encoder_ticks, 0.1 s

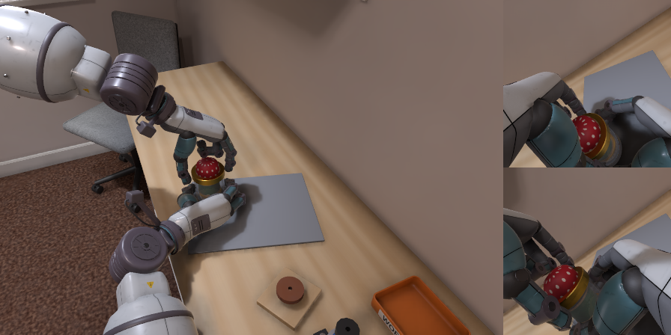R joints 84 -6 -73 92 -17 -61 139, 709 460 35, 33 89 -31, 94 -35 1, 61, tips 22 16 153, 30 97 154, 6 98 154. L joints 12 112 13 113 -102 41 -137, 709 467 82, 0 0 -100, -100 0 0, 52, tips 21 -9 153, 22 -107 155, 9 -56 80. Torso joints 279. Camera 559 -123 570, 31 72 -63, 91 -42 -2
2999,1980,1215,3090,1859,1359,3630,61,22,16,153,30,97,154,6,98,154,2185,3318,2197,3335,891,2510,489,52,21,-9,153,22,-107,155,9,-56,80,279

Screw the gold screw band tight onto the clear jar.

2999,1980,1214,3087,1857,1360,3630,46,21,44,149,29,80,152,7,87,152,2169,3349,2206,3359,792,2574,724,54,21,-6,153,21,-108,155,9,-54,90,279
